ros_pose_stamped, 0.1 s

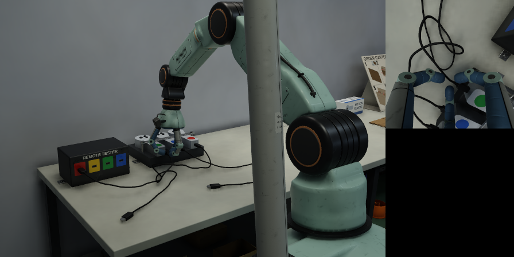R 554 4 53, -9 14 -99, 100 0 -10, 21, tips 0 -18 132, 16 9 132, -16 9 132. Base. Camera -528 681 525, 78 -56 -29, -58 -82 1
pose: {position: {x: 0.5541, y: 0.0043, z: 0.0526}, orientation: {x: -0.707, y: -0.702, z: -0.015, w: 0.082}}
gripper: {position: 0.0207}
thumb: {thumb_x: 0.0000, thumb_y: -0.0183, thumb_z: 0.1323}
index: {index_x: 0.0158, index_y: 0.0090, index_z: 0.1321}
middle: {middle_x: -0.0161, middle_y: 0.0093, middle_z: 0.1322}
base: {forward: 0.0000, left: 0.0000, turn_left: 0.000}

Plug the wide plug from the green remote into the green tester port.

pose: {position: {x: 0.5530, y: 0.0040, z: 0.0576}, orientation: {x: -0.707, y: -0.702, z: -0.015, w: 0.083}}
gripper: {position: 0.0205}
thumb: {thumb_x: 0.0000, thumb_y: -0.0184, thumb_z: 0.1319}
index: {index_x: 0.0168, index_y: 0.0095, index_z: 0.1325}
middle: {middle_x: -0.0159, middle_y: 0.0092, middle_z: 0.1320}
